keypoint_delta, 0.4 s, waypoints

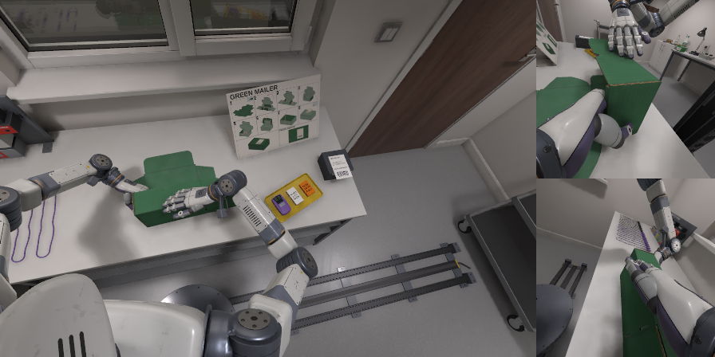R -149 919 286, -13 96 -25, -99 -12 6, 30, tips 55 104 74, 27 143 97, 3 154 101, -17 145 96, -40 123 85. L -354 995 311, 20 66 -72, -98 9 -20, 4, tips 16 -40 120, 21 -59 123, 4 -58 123, -13 -61 121, -28 -63 109. Base. Camera 1793, 11 89 43, 99 -12 0

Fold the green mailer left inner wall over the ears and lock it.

R496512502510495493519503494t501500500m498499501r494484515l500500500 L498501504511499501502499500t504472486i500515495m501512497r500506500l501506500 B500500500
